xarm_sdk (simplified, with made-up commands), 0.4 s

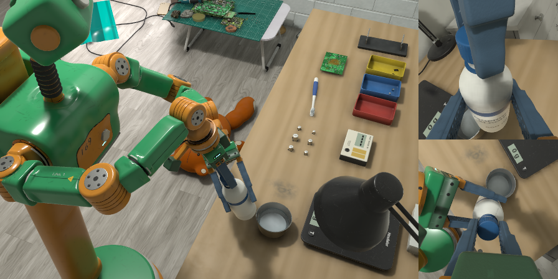R 430 55 209, 28 20 -94, 80 -59 11, 28. L 461 62 125, 63 -59 -50, -77 -54 -34, 53. Camera 657 -557 1028, -27 63 -73, 92 39 -1
right.set_servo_cartesian([429.6, 55.3, 208.9, 173.2, -19.1, 55.5])
right.set_gripper_position(302)
left.set_servo_cartesian([460.7, 61.7, 124.8, -146.0, -52.7, -83.1])
left.set_gripper_position(563)

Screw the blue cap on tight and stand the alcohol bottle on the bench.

right.set_servo_cartesian([430.8, 56.5, 206.6, 173.2, -19.2, 55.5])
right.set_gripper_position(244)
left.set_servo_cartesian([460.7, 61.9, 124.8, -146.0, -52.7, -83.2])
left.set_gripper_position(506)
